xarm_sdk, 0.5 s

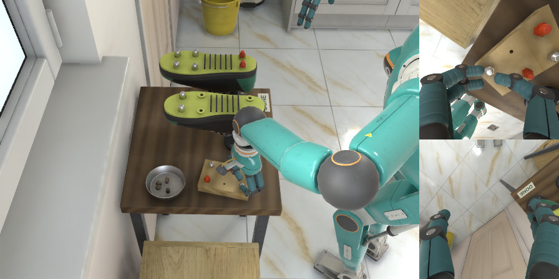R 420 -16 260, 0 0 -100, 0 100 0, 126, tips 0 -75 146, 12 74 147, -12 74 147. L 296 467 46, 0 0 -100, 96 -29 0, 14, tips 0 16 130, 12 -15 131, -12 -15 130. Base. Camera -38 994 971, 41 -48 -77, -76 -65 1
right.set_servo_cartesian([420.1, -16.4, 259.9, 180.0, -0.2, 179.9])
right.set_gripper_position(850)
right.move_thumb(0.0, -74.9, 145.6)
right.move_index(11.5, 73.6, 146.7)
right.move_middle(-11.5, 73.6, 146.7)
left.set_servo_cartesian([296.2, 467.3, 45.7, -179.9, 0.0, 73.2])
left.set_gripper_position(95)
left.move_thumb(0.0, 16.2, 129.8)
left.move_index(11.5, -15.1, 130.8)
left.move_middle(-11.5, -15.0, 130.3)
base.move(0.0, 0.0, 0.0)

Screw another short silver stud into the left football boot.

right.set_servo_cartesian([420.2, -16.5, 259.9, 180.0, -0.2, 179.9])
left.set_servo_cartesian([297.9, 469.6, 31.5, -179.9, 0.0, 73.1])
left.move_thumb(0.0, 16.9, 129.8)
left.move_index(11.5, -14.9, 130.7)
left.move_middle(-11.5, -15.4, 130.6)
